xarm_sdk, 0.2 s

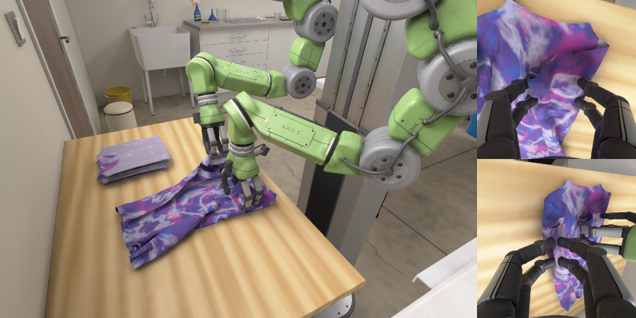R 278 -110 76, -4 42 -91, -8 90 42, 0, tips 19 -8 144, 18 8 144, -18 8 144, -18 -8 143. L 251 33 21, 1 0 -100, -30 95 0, 64, tips 18 40 147, 18 -40 147, -18 -40 147, -18 39 147. Base. Camera 437 542 518, -27 -78 -57, -95 32 1
right.set_servo_cartesian([277.7, -110.3, 76.4, 155.1, 0.1, -174.9])
right.set_gripper_position(0)
right.move_thumb(18.7, -8.2, 144.0)
right.move_index(18.4, 7.8, 143.5)
right.move_middle(-18.4, 8.3, 143.9)
right.move_ring(-18.4, -8.0, 143.4)
left.set_servo_cartesian([251.1, 32.6, 20.5, 180.0, 0.3, -162.7])
left.set_gripper_position(429)
left.move_thumb(18.5, 40.1, 146.9)
left.move_index(18.4, -39.6, 146.7)
left.move_middle(-18.4, -39.6, 146.6)
left.move_ring(-18.4, 39.5, 146.8)
base.move(0.0, 0.0, 0.0)

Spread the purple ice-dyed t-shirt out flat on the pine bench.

right.set_servo_cartesian([277.7, -110.4, 76.4, 155.0, 0.1, -174.9])
right.move_thumb(18.5, 13.1, 131.9)
right.move_index(18.4, -22.7, 124.1)
right.move_middle(-18.4, -22.8, 124.5)
right.move_ring(-18.4, 22.5, 124.3)
left.set_servo_cartesian([251.6, 30.4, 20.3, 180.0, 0.3, -162.8])
left.set_gripper_position(510)
left.move_thumb(18.5, 48.1, 147.0)
left.move_index(18.4, -48.6, 146.7)
left.move_middle(-18.4, -48.6, 146.6)
left.move_ring(-18.4, 48.5, 146.8)
base.move(-0.2, 0.0, 0.0)
